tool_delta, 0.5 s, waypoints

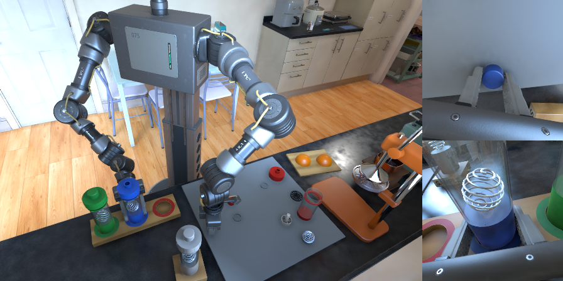R -237 794 501, 40 35 -85, -91 0 -42, 56. L 41 811 469, 0 100 0, 8 0 -100, 30. Base. Camera 835, 3 65 76, 100 -5 0

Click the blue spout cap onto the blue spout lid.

R500500500500500500490 L500499488500500500489
